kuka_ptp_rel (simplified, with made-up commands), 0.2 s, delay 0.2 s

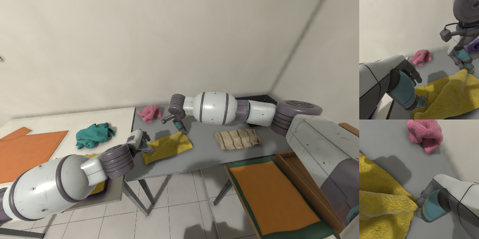R joints 98 36 -87 100 51 -85 46, 725 -126 838, -25 -36 -90, 92 19 -33, 0, tips 22 47 154, 31 63 155, 5 56 152. L joints 72 52 -71 134 9 -77 98, 615 84 892, 28 -29 -91, -95 -22 -22, 40, tips 22 -27 154, 30 -88 155, 5 -88 155. Torso joints 452. Base. Head -10 42. Camera 212 -14 1415, 73 -13 -67, -17 -98 0

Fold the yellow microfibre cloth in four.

L: PTP_REL {A1 0.39, A2 0.10, A3 0.49, A4 -0.99, A5 2.17, A6 2.28, A7 -0.83}
L: GRIP(40.6)
